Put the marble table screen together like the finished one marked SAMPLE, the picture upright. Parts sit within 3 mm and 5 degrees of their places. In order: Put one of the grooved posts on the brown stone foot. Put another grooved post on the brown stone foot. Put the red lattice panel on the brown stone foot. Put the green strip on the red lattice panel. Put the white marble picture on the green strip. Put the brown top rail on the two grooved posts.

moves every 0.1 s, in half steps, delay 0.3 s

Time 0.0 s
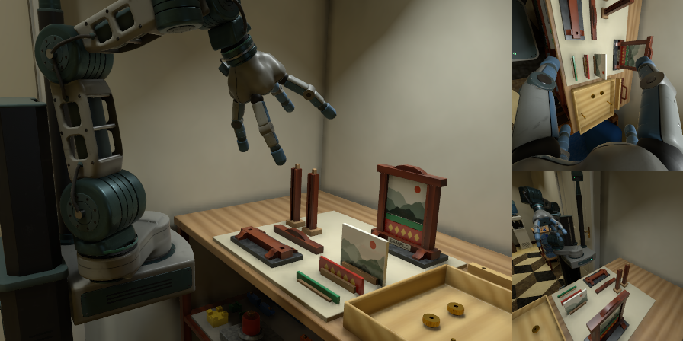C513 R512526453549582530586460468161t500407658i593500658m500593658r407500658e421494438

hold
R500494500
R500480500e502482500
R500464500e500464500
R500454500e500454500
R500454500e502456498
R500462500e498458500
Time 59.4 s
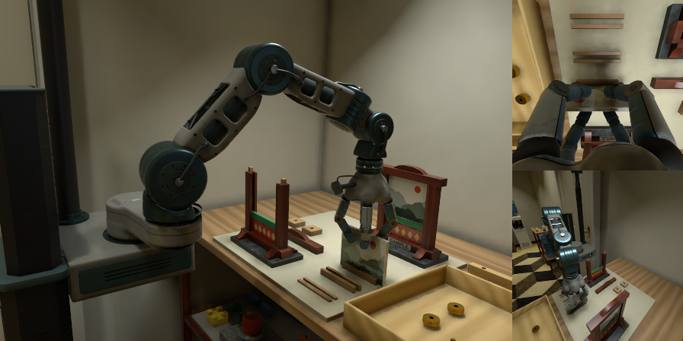C513 R563594483500600500522500598032t500475658i525500658m500525658r474500658e502499459

Rt500518490i472500482m500472483r527500483
R500498500t500522487i466500476m500466477r533500478
R500488500m500468478
R500476500
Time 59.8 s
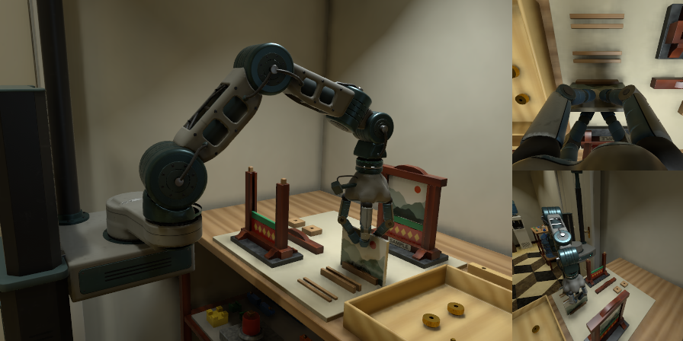C513 R563594483500600500522500598015t500483656i516500657m500517656r483500656e502499459

R498458502
R494442506
R481432517
R464430528
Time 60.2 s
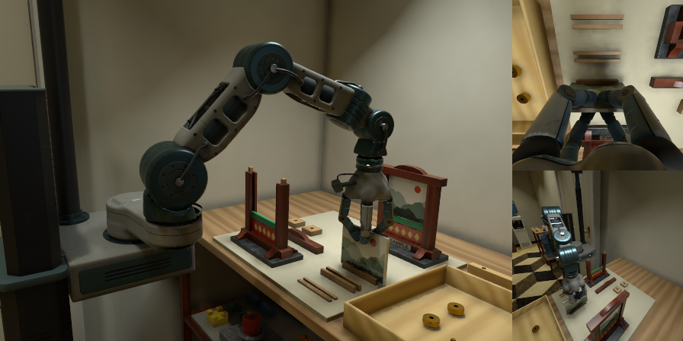C513 R563592483500600500522500598010t500486655i514500656m500515656r486500655e501498459

R448430541
R437430550
R433432554
R433432554
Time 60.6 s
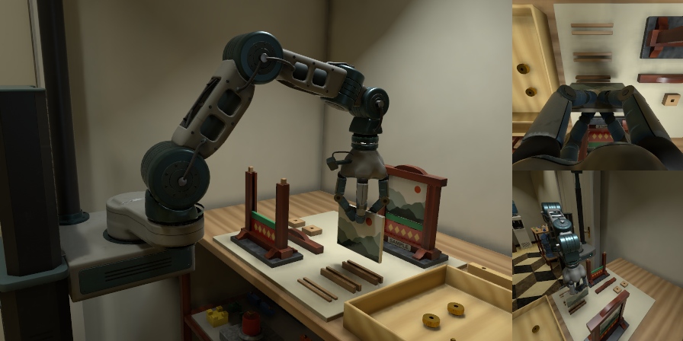C513 R558577487500600500522500598010t500485655i514500656m500515656r486500655e493491459

R433432554
R433430554
R433430556
R433430556
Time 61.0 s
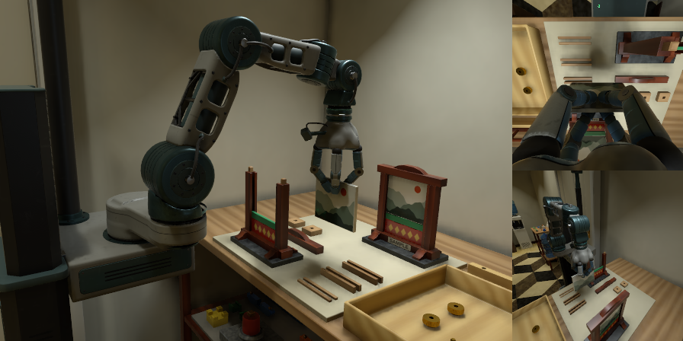C513 R544563498501600500522500597010t500485655i514500656m500515656r486500655e482485459

R433432556
R433432552
R427438546
R422450538
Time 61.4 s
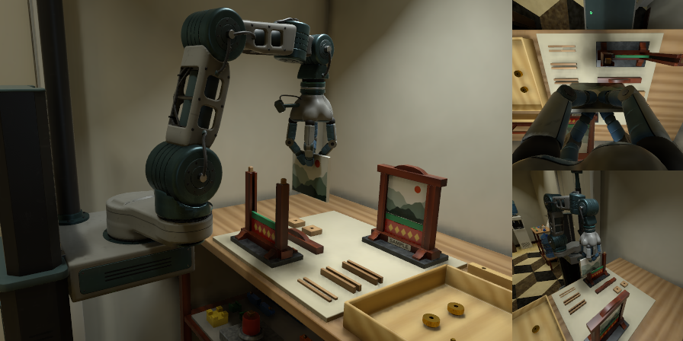C513 R531550508501600500522500597010t500486655i514500656m500515656r486500655e477483460

R425470524
R435488510
R458500504
R480506501
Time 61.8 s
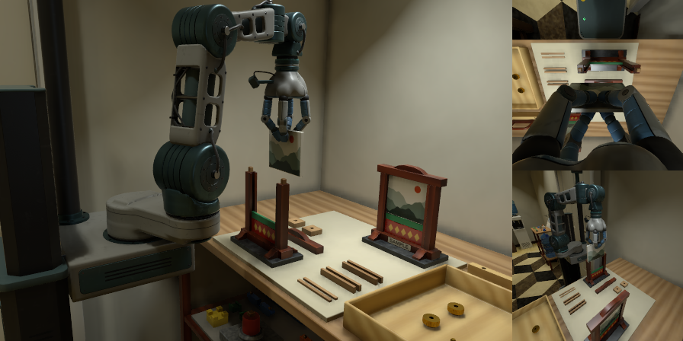C513 R515538518500600500522500597010t500486655i514500656m500515656r486500655e473481460

hold
R500500500
hold
hold
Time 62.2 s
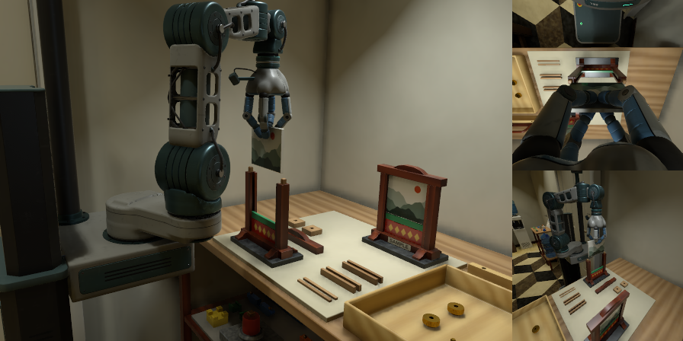C513 R506538519500600500522500598010t500486655i514500656m500515656r486500655e470481457

R500500500
R500502500
R500506498
R500506498
R500506500
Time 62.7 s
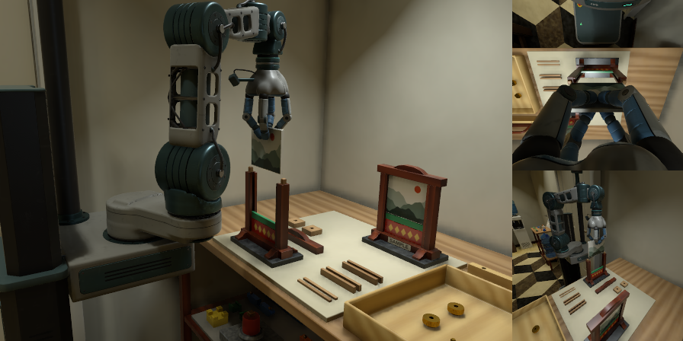C513 R506538520500600500522500598010t500486655i514500656m500515656r486500655e471481457

R500508500
R500510500
R500510500
R500510500
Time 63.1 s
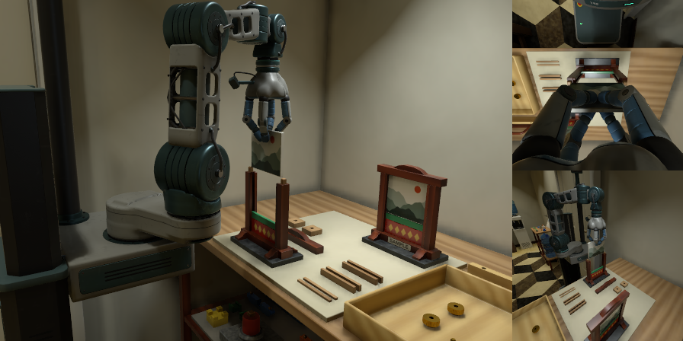C513 R506540519500600500522500597010t500486655i514500656m500515656r486500655e470481457

R500508500
R500508500m501468477
R500510500
R500510500
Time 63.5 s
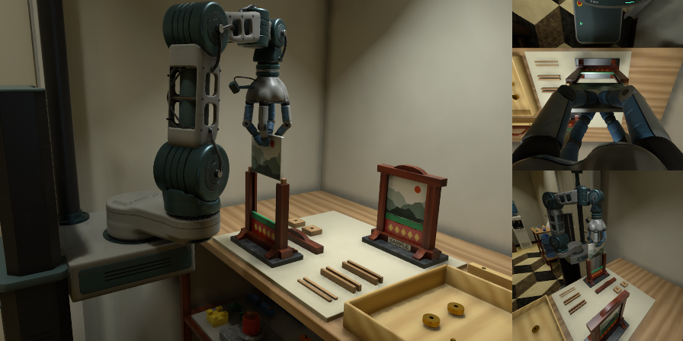C513 R506542519500600500522500598010t500486655i514500656m500515656r486500655e470481457

R498510500m501469477
R498506498m501469477
Rm501468477
R502498500m501469477
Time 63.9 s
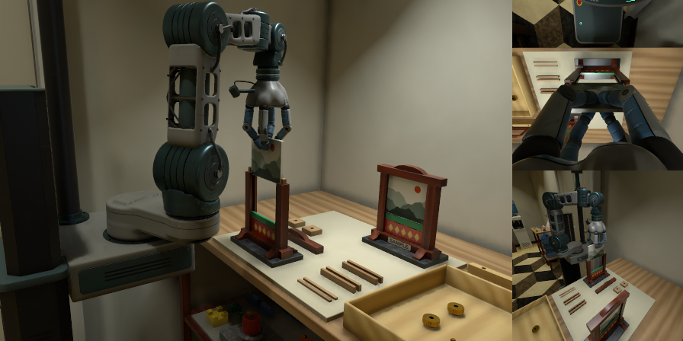C513 R506545519500600500522500598010t500486655i514500656m500514656r486500655e470481457

Rm501469477
Ri467500476m501469477
R498502500m501469477
R498510500m501469477
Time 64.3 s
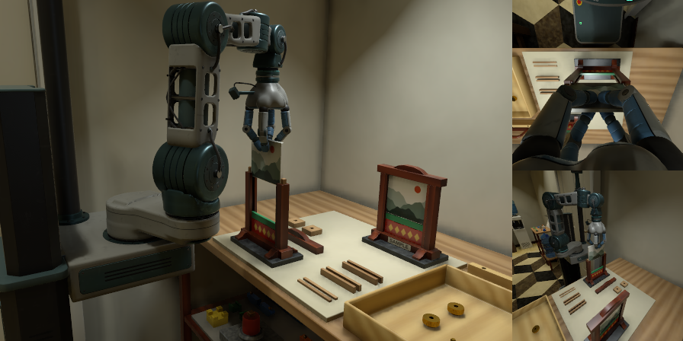C513 R506546519500600500522500598010t500486655i514500656m500514656r486500655e470481457

R500526500m501468477
R500542500m501468477
R500554498m501468477
R500560500m501468477
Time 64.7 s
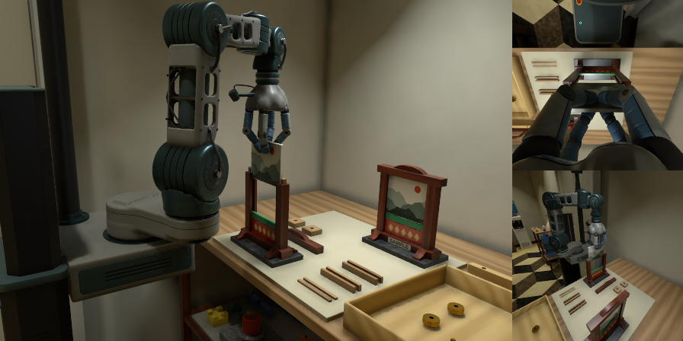C513 R506549519500600500522500598010t500486655i514500656m500514656r486500655e470481457

R500562500m501468477
R500560500m501468477
R500552498m502468477
R500540498m502468477
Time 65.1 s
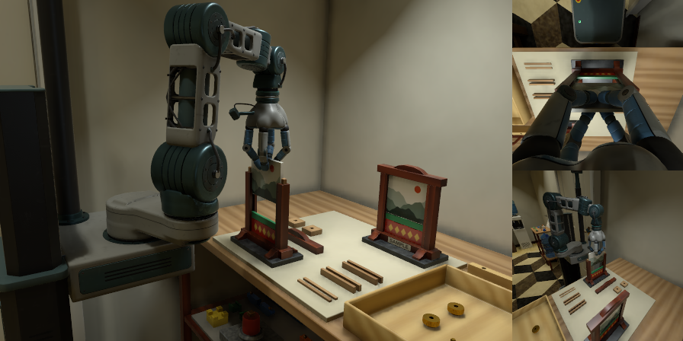C513 R506562519500600500522500598010t500486655i514500656m500514656r486500655e471481458

R500524500m502468477
R500512500m502468477
R500504500t500519489m502468477
Rm502468477r530501479
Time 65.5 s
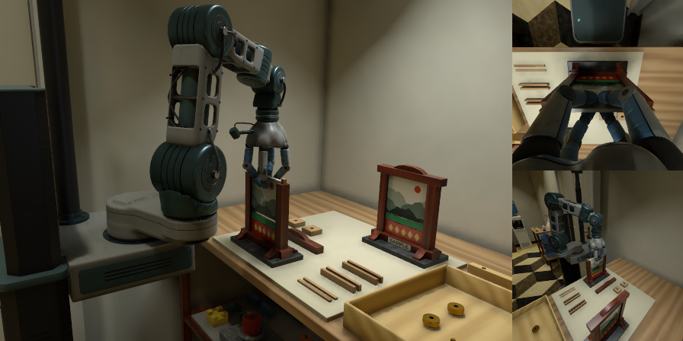C513 R506571519500600500522500598010t500486655i514500656m500514656r486500655e472482460

Rm502468477r530501479
Ri467501476m502468477r530501479
Ri467501476m502468477r530501479
R500504500t500510495i482500490m501483490r516500491
Rt500500499i501500500m500499500r501500500
Rt500498500i502500500m500502500r498500500
Rt500496500i504500500m500504500r496500500
R500498500t500490501i511500500m500510500r490500500
R500486500t500488501i513500500m500513501r487500501
R500464500t500491501r490500501
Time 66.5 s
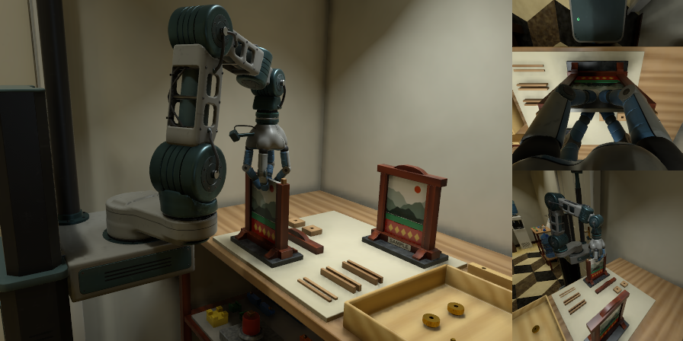C513 R506571519500600500522500598016t500483656i517500656m500517656r483500656e472482460

R502442502500502500500t500496501i504500501m500505501r495500501
R510436507500512500500r499500501
R521450513500524500500
R535476522500538500500
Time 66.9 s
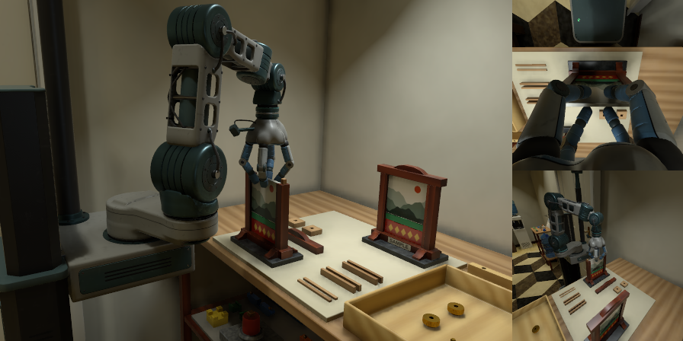C513 R506566519500600500522500597038t500472657i529500657m500529657r472500657e472482459

R546500531500552502500
R552516533500560502500
R556522535500562500500
R552524531500562498500e538522544
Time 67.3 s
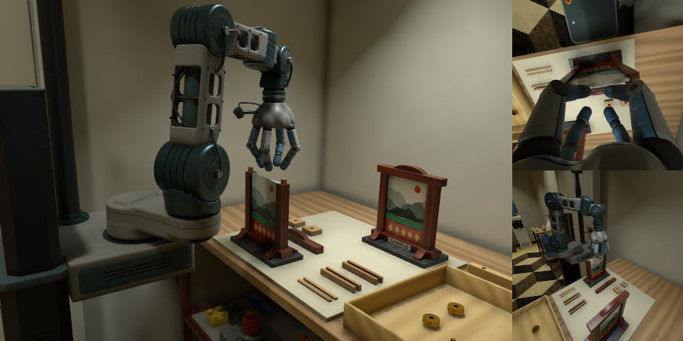C513 R513558524500600500548500588039t500471657i529500658m500529657r471500658e475482463

R544530529500560498500
R533540520500560498500
R523552515500562500500
R516562509500562500500
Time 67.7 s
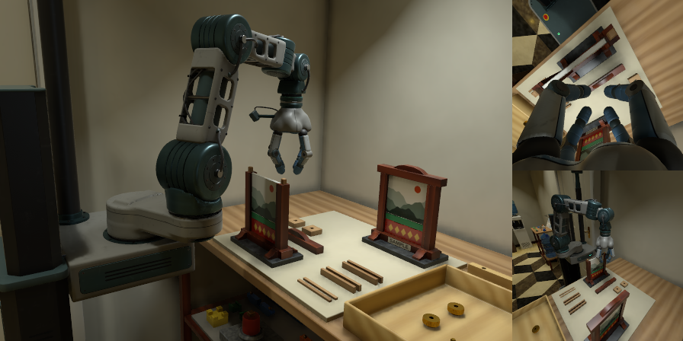C513 R524563530499600500581501558039t500471657i529500658m500529657r471500658e483486473

R510564505502560498500
R508564504502560498500
R508562506500558500500
R508552504500548500500
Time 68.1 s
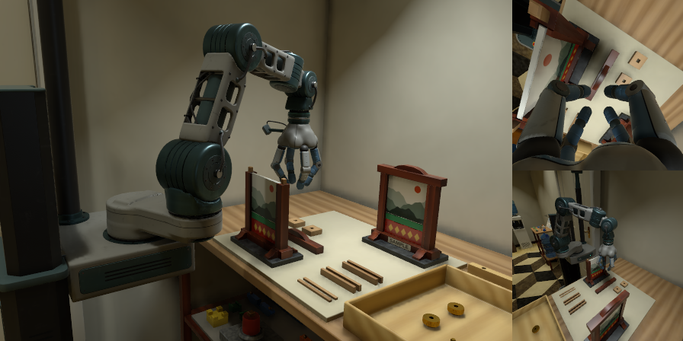C513 R527574533499600500598501522039t500471657i529500658m500529657r471500658e486488477

R506536502500534498500
R502518500500520498500
R500506502
hold
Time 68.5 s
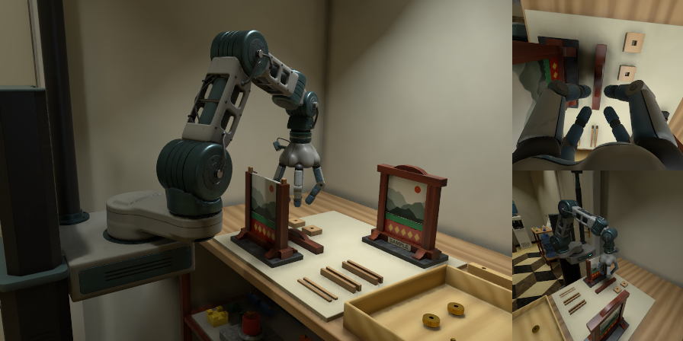C513 R529587534500600500598500481039t500471657i529500658m500529657r471500658e490491482

hold
R500500498
hold
R500502500t500494500i506500500m500506500r494500500
R500512500t500488500i512500500m500511500r488500500
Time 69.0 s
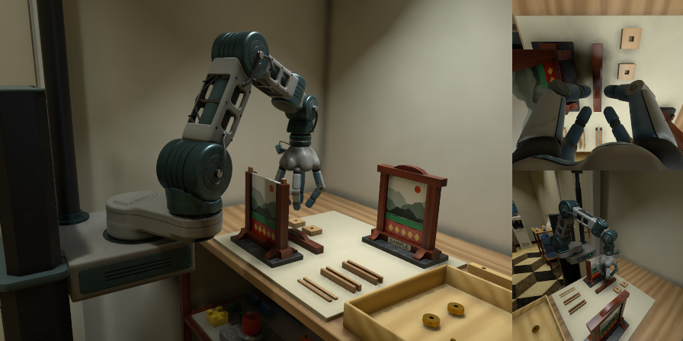C513 R529588534500600500598500478039t500471657i529500658m500529657r471500658e490491482

R500526500
R500548500t500494500m500507500
R500568498
R500576498
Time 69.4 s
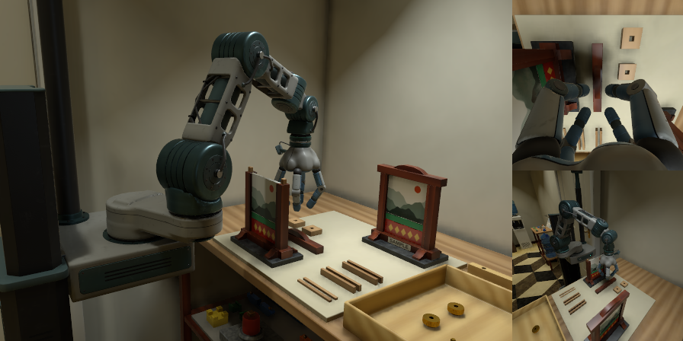C513 R529589534500600500598500478054t500463657i536500658m500536657r464500658e491492483

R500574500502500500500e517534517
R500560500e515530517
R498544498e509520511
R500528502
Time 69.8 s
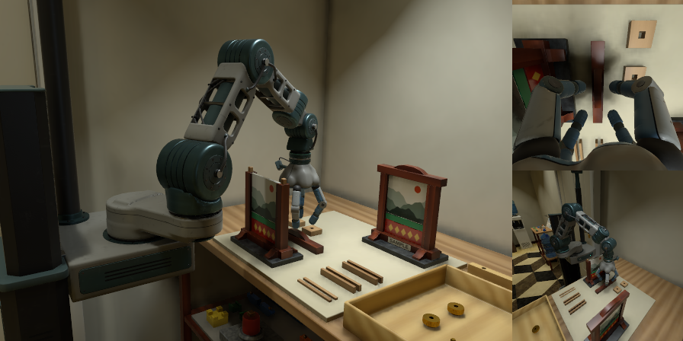C513 R529602534500600499598500478062t500460657i540500658m500540657r460500658e494495486

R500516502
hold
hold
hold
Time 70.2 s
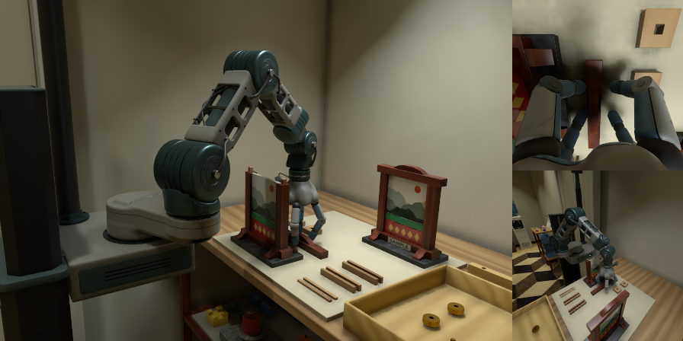C513 R529612534500600500598500478062t500460657i540500658m500541657r459500658e496501490

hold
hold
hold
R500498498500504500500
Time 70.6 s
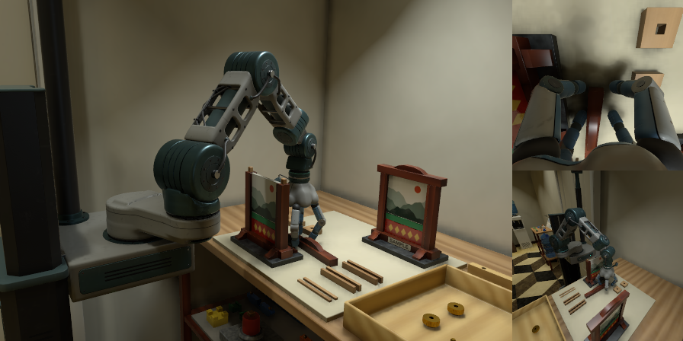C513 R529613534500600500598500478062t500460657i540500658m500541657r459500658e496501490

R500496496500510500500
R503490490500516500500
R505484480500518500500
R514476463500516500500
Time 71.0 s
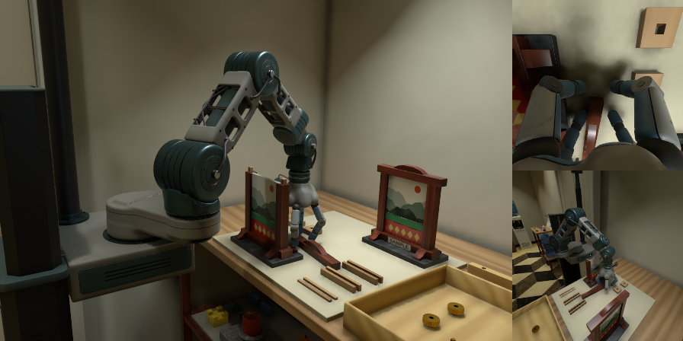C513 R529612534500600500597500477062t500460657i540500658m500541657r459500658e496501489

R521472447500510500500
R528478437
R530488434
R528504439
